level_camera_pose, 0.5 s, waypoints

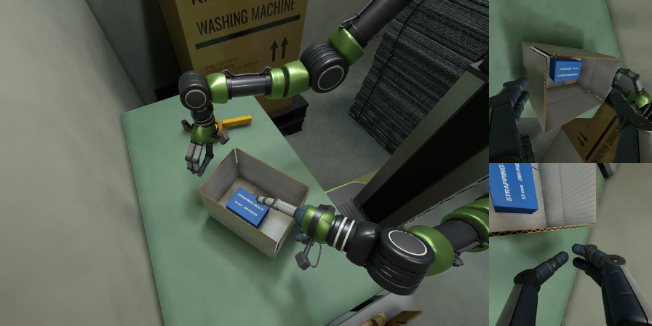R -167 567 352, -23 73 -64, -41 -67 -62, 5, tips 0 -12 145, 12 11 147, -12 10 146. L 65 516 178, -47 79 39, -69 -61 40, 126, tips 0 72 146, 12 -71 147, -12 -71 147. Base. Camera 1553, -4 84 55, 100 5 0
R458642338477573436459433438005t500500500i500500500m500500500 L516629295453579539431439540126t500500500i500500500m500500500 B500500500

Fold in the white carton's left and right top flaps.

R464647334478573435463432437005 L510635299453580539431440540125m500500499
